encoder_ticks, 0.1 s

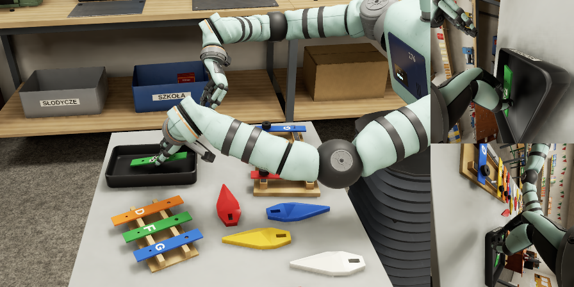R joints 81 50 -47 89 120 -70 -61, 619 -54 890, 52 25 -82, -43 90 0, 8, tips 13 24 104, 13 53 105, 5 37 53. L joints 78 27 -24 56 95 -79 -66, 736 72 833, 57 -9 -82, 16 99 0, 11, tips 13 -23 104, 13 -56 105, 5 -37 53. Torso joints 129. Camera 669 954 1395, -6 -85 -52, -100 9 -4
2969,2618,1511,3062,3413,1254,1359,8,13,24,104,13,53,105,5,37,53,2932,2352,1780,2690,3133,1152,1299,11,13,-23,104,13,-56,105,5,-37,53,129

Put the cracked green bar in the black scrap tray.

2968,2617,1510,3062,3412,1255,1359,0,14,36,101,15,41,101,5,37,53,2927,2348,1781,2681,3130,1160,1287,0,14,-36,100,15,-43,101,5,-38,53,129
